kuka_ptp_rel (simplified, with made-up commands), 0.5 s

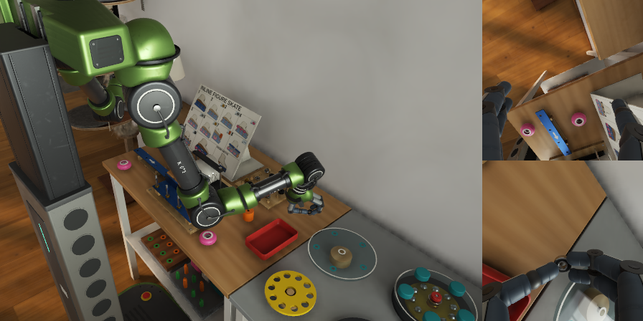R joints 24 12 95 16 -114 24, 556 -399 75, 46 -19 -87, 58 -68 45, 9, tips 0 -13 128, 12 13 130, -12 13 131. L joints 42 30 92 41 -107 121, 534 539 223, 0 0 -100, 82 -57 0, 126, tips 0 75 145, 12 -74 147, -12 -74 147. Torso joints 660. Base. Camera -333 -908 960, 60 57 -56, 71 -71 3

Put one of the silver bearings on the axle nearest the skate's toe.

R: PTP_REL {A1 -3.60, A2 -14.77, A3 19.56, A4 15.54, A5 3.14, A6 41.88}
R: GRIP(0.0)
L: PTP_REL {A1 -0.08, A2 0.05, A3 -0.14, A4 -0.08, A5 0.08, A6 0.00}
